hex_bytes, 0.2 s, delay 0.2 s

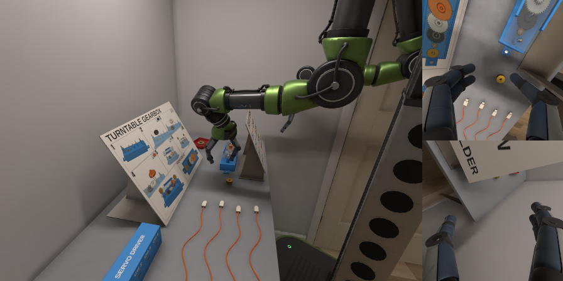R 311 271 920, -63 71 31, -63 -71 32, 126, tips 0 -75 146, 12 74 147, -12 74 147. L 43 350 650, -4 99 11, 99 3 14, 61, tips 0 40 145, 12 -38 147, -12 -38 147. Base. Camera 443, 0 39 92, 100 -1 0

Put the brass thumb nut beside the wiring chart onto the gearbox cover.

8008008008008008000008008008008008008008008008007BE8628A57EC7C2845845800800800800800800800800800800800800
